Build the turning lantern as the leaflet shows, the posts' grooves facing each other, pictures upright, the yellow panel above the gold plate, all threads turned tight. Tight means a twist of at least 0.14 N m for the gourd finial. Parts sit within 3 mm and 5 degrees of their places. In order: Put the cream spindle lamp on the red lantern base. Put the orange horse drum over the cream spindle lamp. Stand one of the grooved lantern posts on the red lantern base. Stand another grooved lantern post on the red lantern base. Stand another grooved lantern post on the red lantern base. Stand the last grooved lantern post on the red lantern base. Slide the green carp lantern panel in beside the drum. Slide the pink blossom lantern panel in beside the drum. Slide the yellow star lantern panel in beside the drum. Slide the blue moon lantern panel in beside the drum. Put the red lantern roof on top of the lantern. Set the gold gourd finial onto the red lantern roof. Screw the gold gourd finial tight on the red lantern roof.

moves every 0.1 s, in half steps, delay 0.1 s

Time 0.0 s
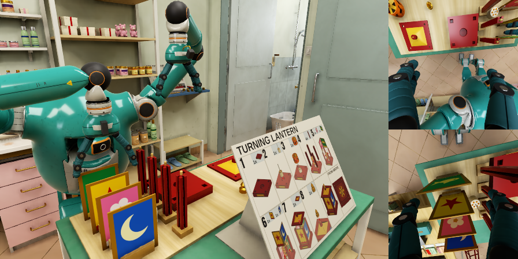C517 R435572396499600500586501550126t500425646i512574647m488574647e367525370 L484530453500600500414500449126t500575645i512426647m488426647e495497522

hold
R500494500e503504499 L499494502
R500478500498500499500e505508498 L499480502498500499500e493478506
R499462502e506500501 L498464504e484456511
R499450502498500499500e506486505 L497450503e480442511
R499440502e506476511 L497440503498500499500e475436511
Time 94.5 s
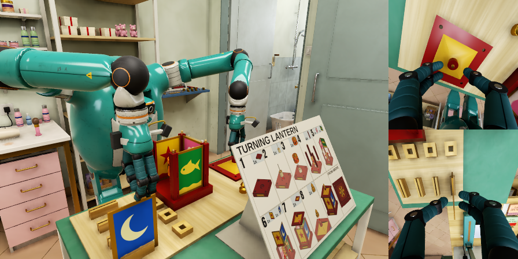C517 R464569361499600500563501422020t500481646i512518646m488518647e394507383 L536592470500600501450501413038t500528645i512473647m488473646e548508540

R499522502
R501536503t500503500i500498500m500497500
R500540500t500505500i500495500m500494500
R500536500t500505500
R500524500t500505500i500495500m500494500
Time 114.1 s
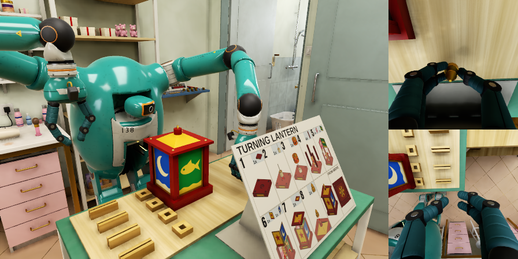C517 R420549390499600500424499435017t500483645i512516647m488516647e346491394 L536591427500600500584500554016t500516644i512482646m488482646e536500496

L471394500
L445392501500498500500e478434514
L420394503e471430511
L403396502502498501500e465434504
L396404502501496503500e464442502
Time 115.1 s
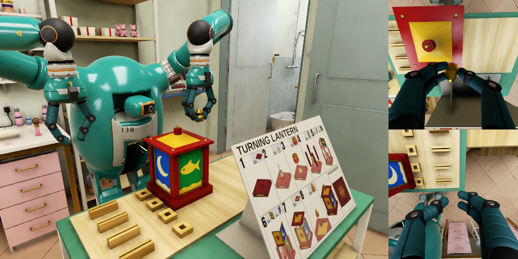C517 R420549390499600500424499435017t500483645i512516647m488516647e346491394 L494546428500600501582499558016t500516644i512483646m488483646e519472496

L441500500
L464508502499498502500
L484512502
L496508500
hold
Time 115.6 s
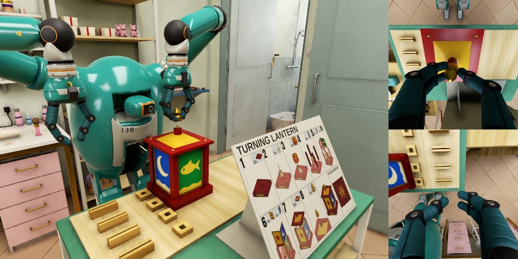C517 R420549390499600500424499435017t500483645i512516647m488516647e346491394 L483547429500600500581500559016t500516644i512483646m488483646e516470494

hold
L500500500
L502504501t500482492
L503508499
L503510499
L500508500
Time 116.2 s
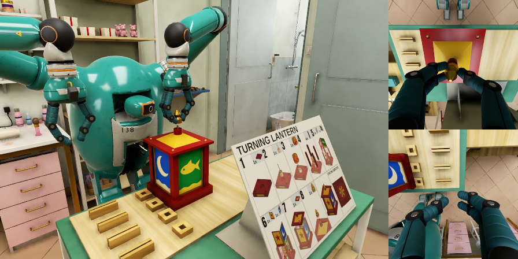C517 R420549390499600500424499435017t500483645i512516647m488516647e346491394 L483549428500600500581500559016t500516644i512483646m488483646e516471493

L499508502
L500508500
L501508498
L501508498
L500510500
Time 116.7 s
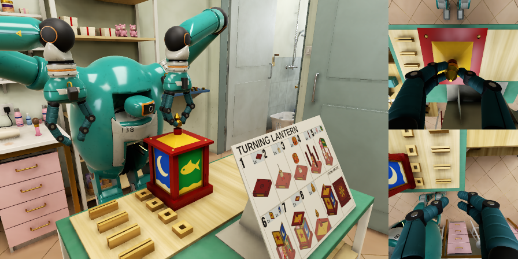C517 R420549390499600500424499435017t500483645i512516647m488516647e346491394 L483551428500600500581500558016t500516644i512483646m488483646e516472493

L499510502
hold
Li500515494m500515494
hold
hold
L500502500500528500500
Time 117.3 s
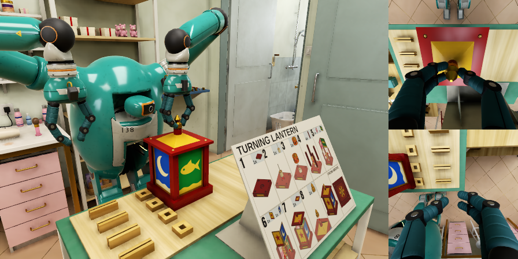C517 R420549390499600500424499435017t500483645i512516647m488516647e346491394 L483552429499600500581500558016t500516644i512483646m488483646e516472493

L501502498500560500500
L503504499500586500500
L501504498498600499500
L501504498498606499500
L501504498499608497500e511524490
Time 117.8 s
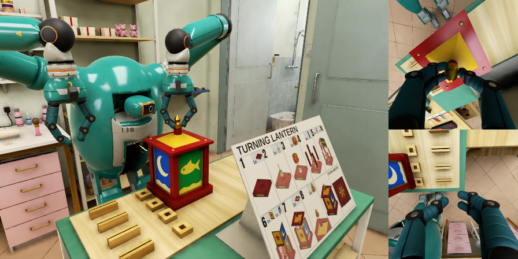C517 R420549390499600500424499435017t500483645i512516647m488516647e346491394 L483552428499600500599501484016t500516644i512483646m488483646e521479492

L501504498499608497500
L498504499498610499500
L500504500500608500500
L500504500500610500500
L498504499498610499500e509520495
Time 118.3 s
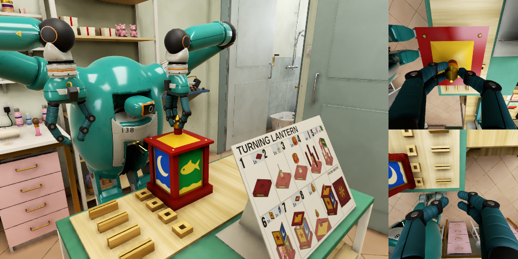C517 R420549390499600500424499435017t500483645i512516647m488516647e346491394 L482552428499600501539501408016t500516644i512483645m488483646e525486490

L498504499498610499500
L500504500498608499500
L500504500500608500500
L499504502498610499500
L499504502498608499500e508520497
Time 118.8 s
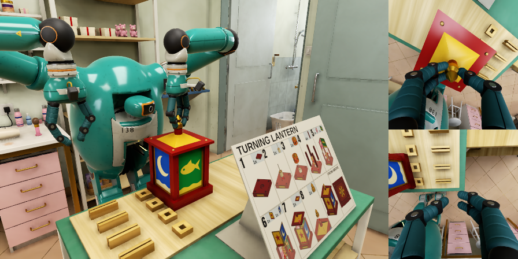C517 R420549390499600500424499435017t500483645i512516647m488516647e346491394 L482552428500600501443500418016t500517644i512483645m488483646e527492488

L501504503500610500500
L499504502500608500500
L502506501500608500500
L501506503499610502500e507518499
L501504503499610502500
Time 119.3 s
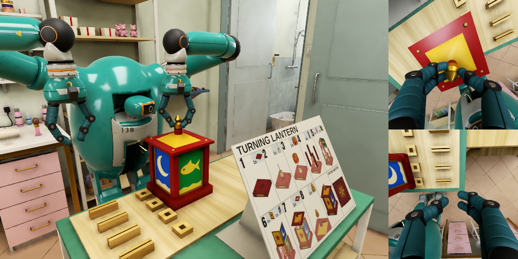C517 R420549390499600500424499435017t500483645i512516647m488516647e346491394 L482552428500600501400500505016t500517644i512483645m488483646e528497487

L502504501498608499500
L502506501498608499500
L501506503500610500500
L504506502500610500500e503518497
L504506502500608500500
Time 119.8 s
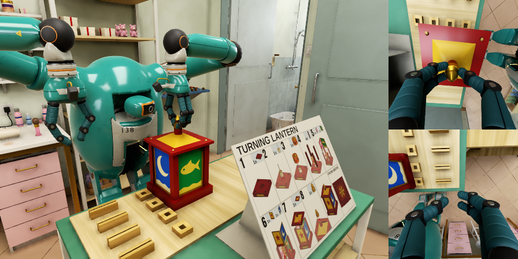C517 R419549390499600500424499435017t500483645i512516647m488516647e346491394 L482552429500600500450500587016t500517644i512483645m488483646e530502486

L504504502500610500500
L502506501502606501500t500485494i500511496m500512496
L503506499502584501500t500495498i500504499m500504499
L503506499500558500500t500501500i500499500m500499500
L502506501500532500500t500502500i500498500m500498500
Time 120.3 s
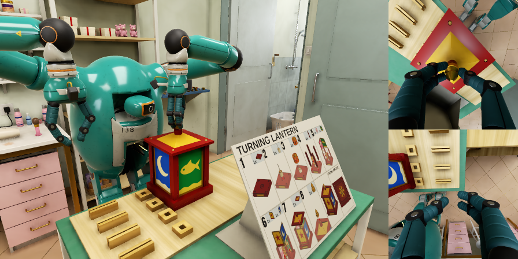C517 R419549390499600500424499435017t500483645i512516647m488516647e346491394 L482552429499600500530500595018t500518644i512482646m488482646e530506486

Lt500503500i500497500m500497500
L500504500
Lt500502500m500498500
L500500500500494500500i500499500
L500500500500470500500e499488502
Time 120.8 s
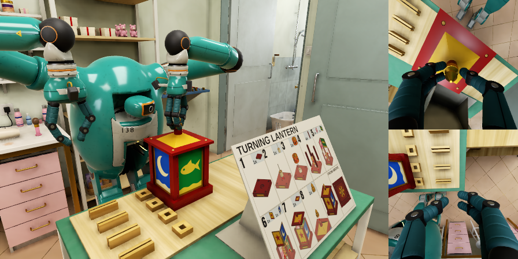C517 R420549390499600500424499435017t500483645i512516647m488516647e346491394 L482553429499600501533500594025t500521645i512479646m488479646e531506486

L498500499501444498500
L498500499501418498500
L498500499500400500500
L498498499500396500500
L498500499500394500500t500501500
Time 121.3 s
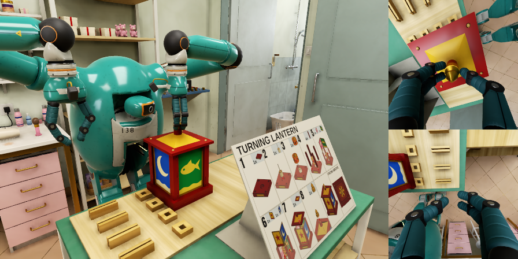C517 R420549390499600500424499435017t500483645i512516647m488516647e346491394 L482553429500600501459499591025t500521645i512478646m488479646e530502486

L498500499500392500500t500502500m500499500e498480505
L498500499500394500500t500502501i500499501
L498500499502394501500t500502501
L501500498502394501500
L501500498500392500500e495476506
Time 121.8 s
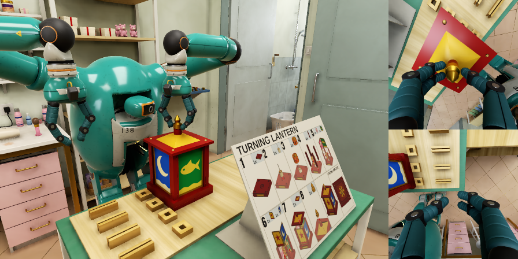C517 R420549390499600500424499435017t500483645i512516647m488516647e346491394 L482553428500600501401500515029t500524645i512477647m488478646e529498487

L501500498500392500500m500499501
L499498497500392500500
L501500498502394501500
L501500498502394501500
L503500499501392498500
